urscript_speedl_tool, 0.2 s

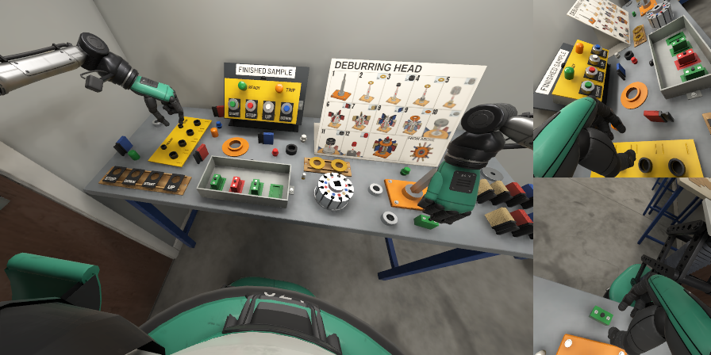R 412 405 195, 22 97 13, -34 21 -92, 16, tips 15 25 124, 15 68 125, 7 43 74, -10 40 66, -22 39 60. L -307 354 486, 0 100 -1, -97 -1 -22, 15, tips 15 -25 124, 15 -69 125, 6 -43 74, -10 -40 66, -21 -39 59. Base. Head 9 49. Camera 489, -1 81 59, 100 1 0

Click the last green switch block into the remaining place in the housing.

speedl(in_tool([0.000, 0.012, 0.064, 0.05, 0.02, -0.05]), a=5) # right
rq_move(213) # right
set_thumb([0.000, 0.000, 0.000]) # right
set_index([0.000, 0.000, 0.000]) # right
set_middle([0.000, 0.000, 0.000]) # right
set_ring([0.000, 0.000, 0.000]) # right
set_little([0.000, 0.000, 0.000]) # right
speedl(in_tool([0.000, 0.000, 0.000, 0.00, 0.00, 0.00]), a=5) # left
rq_move(215) # left
set_thumb([0.000, 0.000, 0.000]) # left
set_index([0.000, 0.000, 0.000]) # left
set_middle([0.000, 0.000, 0.000]) # left
set_ring([0.000, 0.000, 0.000]) # left
set_little([0.000, 0.000, 0.000]) # left
set_base([0.000, 0.000, 0.00])
set_head([0.00, 0.00])
